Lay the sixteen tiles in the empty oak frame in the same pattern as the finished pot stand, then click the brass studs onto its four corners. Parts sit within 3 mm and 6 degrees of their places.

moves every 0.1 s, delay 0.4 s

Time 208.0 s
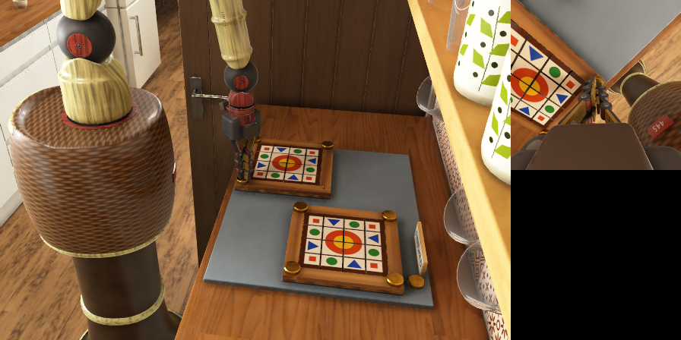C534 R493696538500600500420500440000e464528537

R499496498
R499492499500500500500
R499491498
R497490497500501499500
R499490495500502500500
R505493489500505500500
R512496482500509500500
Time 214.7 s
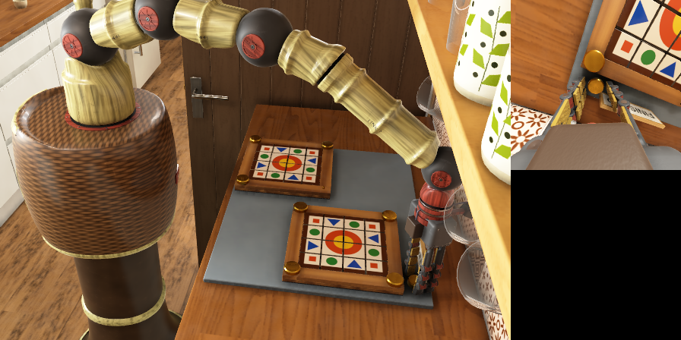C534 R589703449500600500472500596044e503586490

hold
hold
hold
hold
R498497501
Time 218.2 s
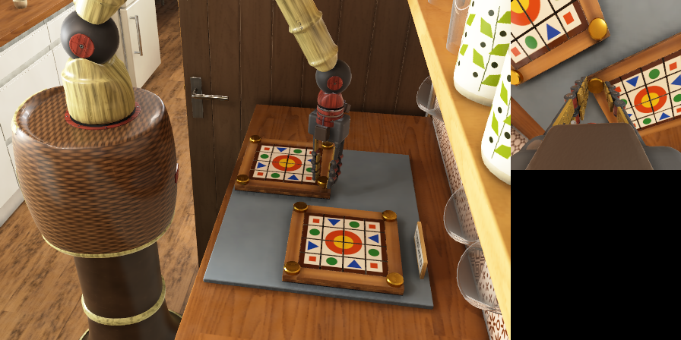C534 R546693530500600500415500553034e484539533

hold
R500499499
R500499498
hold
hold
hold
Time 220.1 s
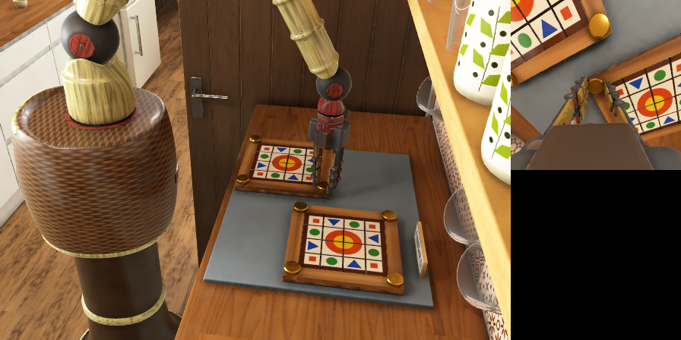C534 R547697529500600500415500553034e486542532

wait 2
R498500499
hold
R498494499
R499488500
R499486500
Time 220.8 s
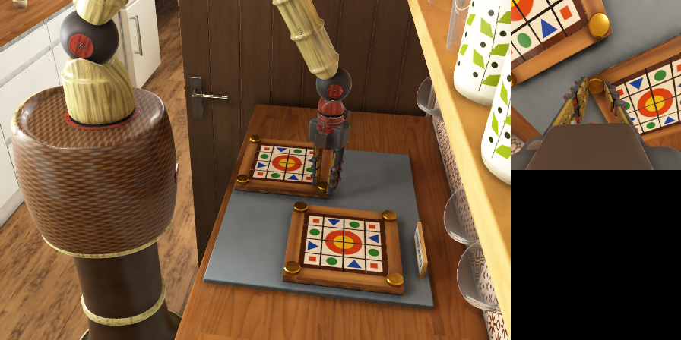C534 R547698529500600500415500553040e486543532

hold
hold
hold
hold
R499498499500500500460
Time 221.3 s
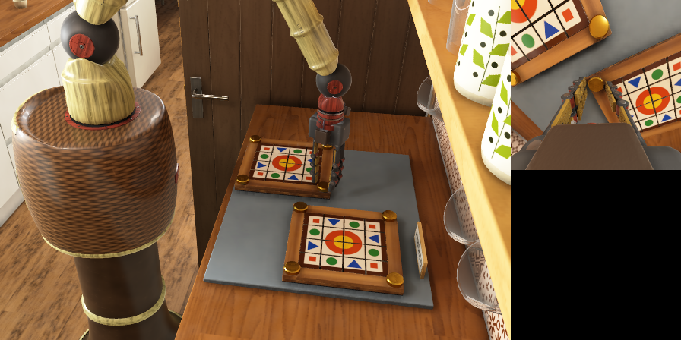C534 R546694529500600500415500553041e485540532

hold
hold
hold
hold
hold
hold
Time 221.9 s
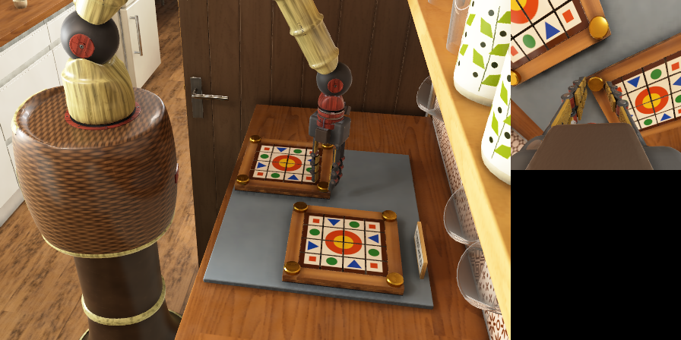C534 R546694529500600500415500553041e485540532

hold
hold
hold
R499501500
R499505500
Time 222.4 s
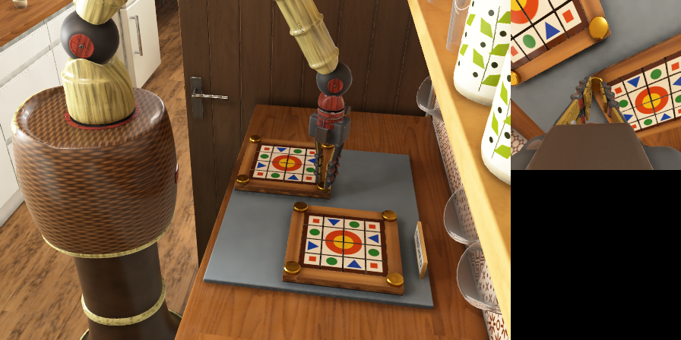C534 R547694529500600500415500553005e485540532

R499509500
R499512499
R498514499
R499518499
R499520499
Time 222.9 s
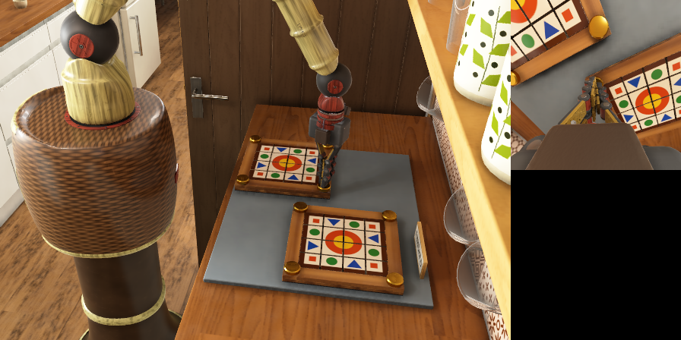C534 R547696530500600500415500553000e486541532

R498521499
hold
hold
R498507499500500501540
R499494499500500501540
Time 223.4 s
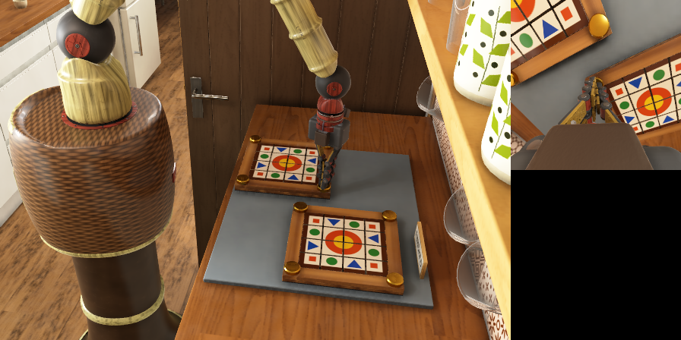C534 R547696530500600500415500553000e487543532

R498482499500500500540
R497471499500500499540
R490465499500500499540
R488463500500500499540
R485462500500500500540
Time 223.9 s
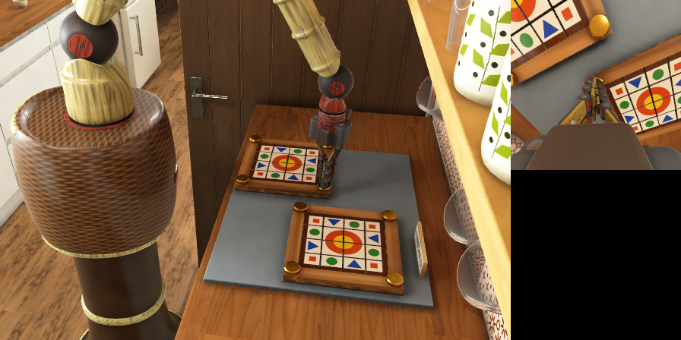C534 R548692529499600500415500553001e485540532

R482463500500500501540
R481466500500500501540
R481470500500500501538
R484477500
R489484500
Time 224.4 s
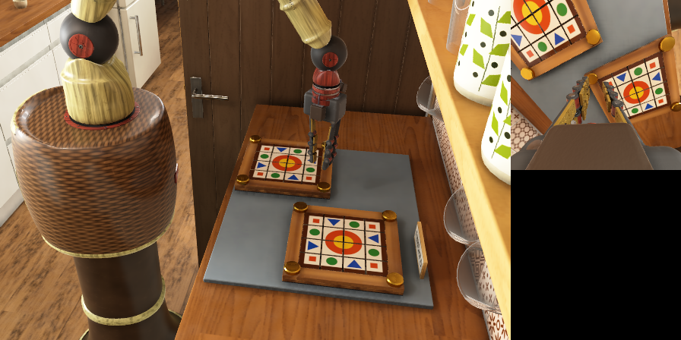C534 R541675530501600500415501553037e472526533

R494492500
hold
hold
hold
hold
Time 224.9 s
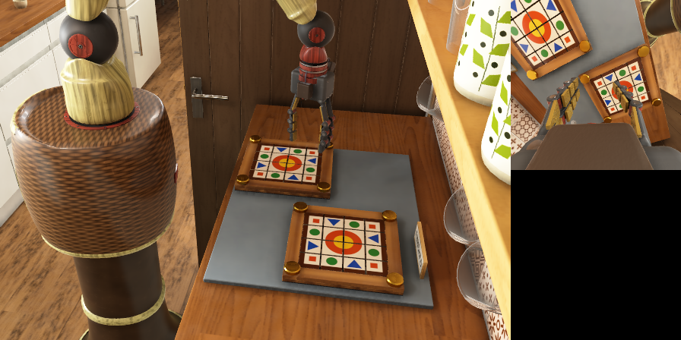C534 R534665530500600500415500553075e463519533

R498498499
hold
hold
hold
hold
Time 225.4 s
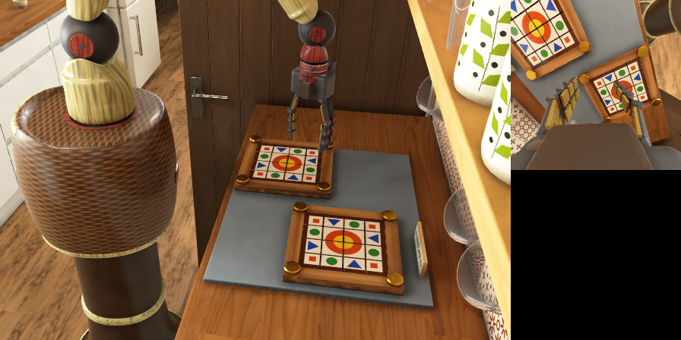C534 R534665530500600500415500553075e463519533

hold
hold
hold
hold
hold
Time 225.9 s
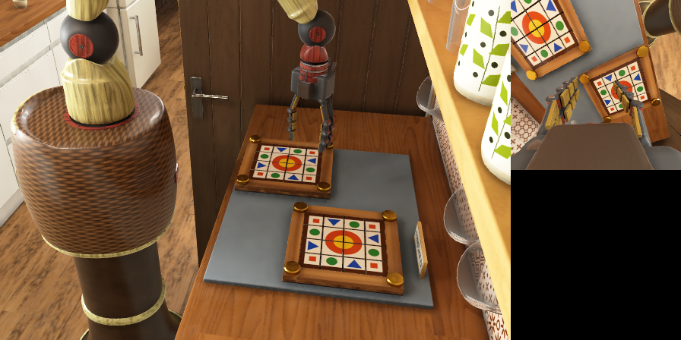C534 R534665530500600500415500553075e463519533

hold
hold
hold
hold
hold
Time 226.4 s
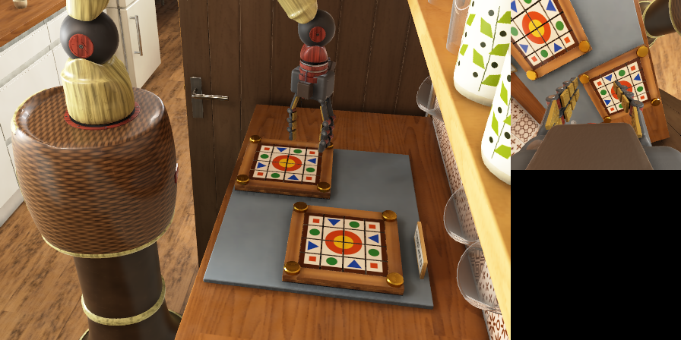C534 R534665530500600500415500553075e463519533

done
